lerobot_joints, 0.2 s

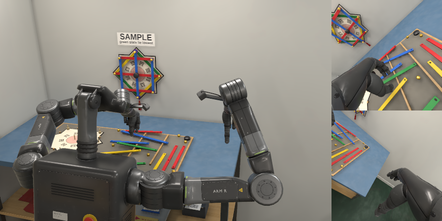R joints 104 80 -29 112 -86 116 -150, 365 -413 277, 0 0 -100, 100 0 0, 96, tips 15 -12 123, 21 106 124, 4 106 125, -13 107 122, -28 104 102. L joints 117 22 -86 94 68 -90 71, 588 47 121, -3 6 -100, -100 -3 2, 28, tips 15 -24 124, 24 -67 125, 6 -68 125, -10 -40 67, -21 -39 60. Torso joints 138. Base. Camera -782 -524 853, 88 26 -39, 28 -96 -3
{"right_j1.pos": 104.3, "right_j2.pos": 80.3, "right_j3.pos": -28.9, "right_j4.pos": 112.3, "right_j5.pos": -85.7, "right_j6.pos": 115.5, "right_j7.pos": -150.2, "right_grip.pos": 100, "right_thumb_x.pos": 15.0, "right_thumb_y.pos": -11.9, "right_thumb_z.pos": 123.1, "right_index_x.pos": 21.1, "right_index_y.pos": 105.6, "right_index_z.pos": 124.2, "right_middle_x.pos": 3.9, "right_middle_y.pos": 106.2, "right_middle_z.pos": 125.3, "right_ring_x.pos": -12.5, "right_ring_y.pos": 106.7, "right_ring_z.pos": 121.6, "right_little_x.pos": -28.2, "right_little_y.pos": 104.3, "right_little_z.pos": 102.2, "left_j1.pos": 116.5, "left_j2.pos": 22.3, "left_j3.pos": -85.8, "left_j4.pos": 93.9, "left_j5.pos": 67.5, "left_j6.pos": -90.4, "left_j7.pos": 70.8, "left_grip.pos": 30, "left_thumb_x.pos": 15.1, "left_thumb_y.pos": -24.2, "left_thumb_z.pos": 124.4, "left_index_x.pos": 23.9, "left_index_y.pos": -67.3, "left_index_z.pos": 125.5, "left_middle_x.pos": 5.8, "left_middle_y.pos": -67.8, "left_middle_z.pos": 125.4, "left_ring_x.pos": -9.6, "left_ring_y.pos": -40.5, "left_ring_z.pos": 66.6, "left_little_x.pos": -21.3, "left_little_y.pos": -39.1, "left_little_z.pos": 59.5, "t1.pos": 138.0, "forward.pos": 0.0, "left.pos": 0.0, "turn_left.pos": 0.0}

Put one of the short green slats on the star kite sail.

{"right_j1.pos": 104.3, "right_j2.pos": 80.3, "right_j3.pos": -28.9, "right_j4.pos": 112.3, "right_j5.pos": -85.6, "right_j6.pos": 115.5, "right_j7.pos": -150.2, "right_grip.pos": 100, "right_thumb_x.pos": 14.9, "right_thumb_y.pos": -11.9, "right_thumb_z.pos": 123.1, "right_index_x.pos": 21.1, "right_index_y.pos": 105.6, "right_index_z.pos": 124.3, "right_middle_x.pos": 3.9, "right_middle_y.pos": 106.2, "right_middle_z.pos": 125.3, "right_ring_x.pos": -12.6, "right_ring_y.pos": 106.7, "right_ring_z.pos": 121.6, "right_little_x.pos": -28.2, "right_little_y.pos": 104.3, "right_little_z.pos": 102.2, "left_j1.pos": 112.7, "left_j2.pos": 21.0, "left_j3.pos": -88.0, "left_j4.pos": 89.3, "left_j5.pos": 63.4, "left_j6.pos": -86.7, "left_j7.pos": 69.2, "left_grip.pos": 24, "left_thumb_x.pos": 15.1, "left_thumb_y.pos": -26.5, "left_thumb_z.pos": 124.4, "left_index_x.pos": 23.9, "left_index_y.pos": -64.6, "left_index_z.pos": 125.5, "left_middle_x.pos": 5.8, "left_middle_y.pos": -65.2, "left_middle_z.pos": 125.5, "left_ring_x.pos": -9.6, "left_ring_y.pos": -40.6, "left_ring_z.pos": 66.6, "left_little_x.pos": -20.8, "left_little_y.pos": -39.0, "left_little_z.pos": 59.1, "t1.pos": 138.0, "forward.pos": -0.1, "left.pos": 0.1, "turn_left.pos": 0.0}
